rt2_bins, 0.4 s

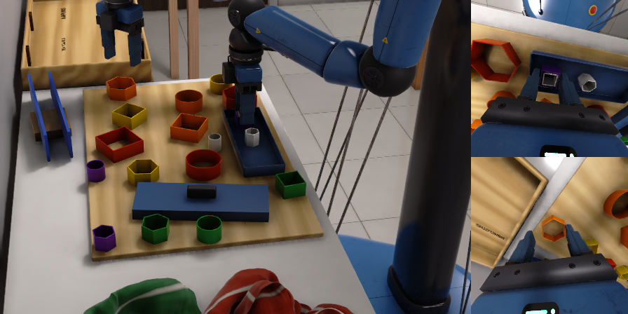R 547 -286 823, 0 0 -100, -74 68 0, 61. L 310 -78 770, 0 0 -100, 0 100 0, 39. Base. Camera 611 1307 1550, -17 -83 -53, -98 19 2

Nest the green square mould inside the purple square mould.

0 128 128 128 128 128 128 88 127 129 141 128 128 128 123 128 128 128
